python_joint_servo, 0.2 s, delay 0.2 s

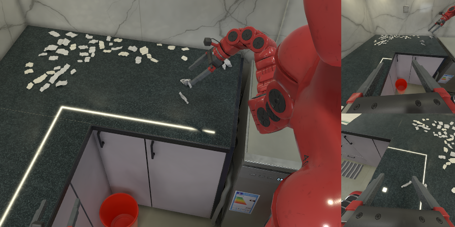R joints 54 12 24 18 86 -34 115, 410 -576 1060, 66 22 -72, 22 -97 -9, 80. L joints 62 31 -28 -7 75 -25 69, 671 89 1163, 19 -91 -37, -97 -22 4, 80. Torso joints 871. Camera 304 393 2036, 12 -61 -79, -98 -20 0
right.servo_j([0.942, 0.206, 0.411, 0.312, 1.493, -0.601, 2.008])
right.gripper.move(0.080)
left.servo_j([1.074, 0.542, -0.488, -0.125, 1.311, -0.442, 1.197])
left.gripper.move(0.080)
torso.move(0.871)

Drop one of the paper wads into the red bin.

right.servo_j([0.960, 0.177, 0.409, 0.328, 1.514, -0.558, 2.031])
left.servo_j([1.077, 0.542, -0.490, -0.126, 1.313, -0.442, 1.197])
